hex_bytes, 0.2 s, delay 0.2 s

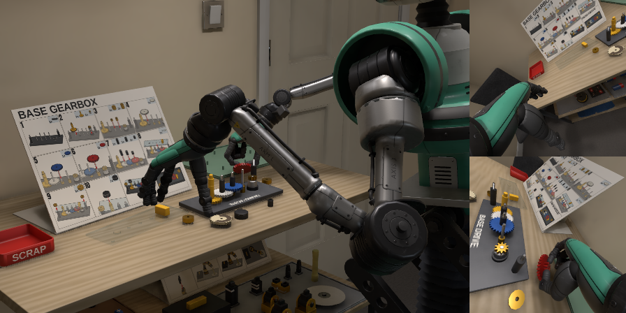R 19 539 1739, -6 99 -14, -99 -8 -13, 6, tips 18 31 106, 19 60 107, 6 44 68, -10 41 60, -21 41 54. L -94 406 1099, 0 100 0, 80 0 -59, 96, tips 15 12 123, 21 -106 124, 4 -106 125, -13 -107 122, -28 -104 102. Base. Camera 580, 0 28 96, 100 0 0

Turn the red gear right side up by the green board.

7857567D6797970915F57800800800800800800800800800800800800800800800800800800800800800000800800800800800800800800800800800800800800800800800800
